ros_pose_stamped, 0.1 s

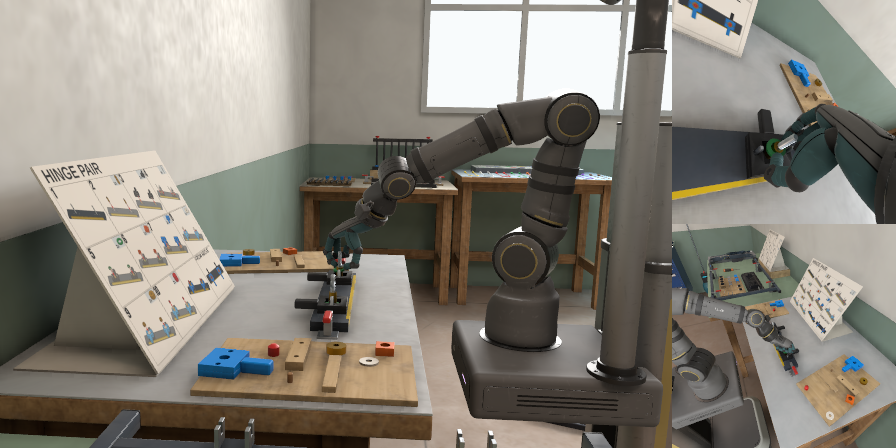R 404 -31 39, 6 9 -99, 77 -64 -1, 9, tips 15 23 91, 15 53 92, 6 37 57. Base. Camera 336 1143 327, 7 -98 -17, -100 -7 2
pose: {position: {x: 0.4041, y: -0.0311, z: 0.0390}, orientation: {x: -0.904, y: -0.423, z: -0.046, w: 0.026}}
gripper: {position: 0.0092}
thumb: {thumb_x: 0.0152, thumb_y: 0.0234, thumb_z: 0.0907}
index: {index_x: 0.0151, index_y: 0.0534, index_z: 0.0925}
middle: {middle_x: 0.0056, middle_y: 0.0370, middle_z: 0.0568}
base: {forward: 0.0000, left: 0.0000, turn_left: 0.000}

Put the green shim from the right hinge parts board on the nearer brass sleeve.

pose: {position: {x: 0.4035, y: -0.0307, z: 0.0320}, orientation: {x: -0.904, y: -0.424, z: -0.047, w: 0.025}}
gripper: {position: 0.0054}
thumb: {thumb_x: 0.0155, thumb_y: 0.0253, thumb_z: 0.0897}
index: {index_x: 0.0156, index_y: 0.0504, index_z: 0.0912}
middle: {middle_x: 0.0057, middle_y: 0.0369, middle_z: 0.0569}
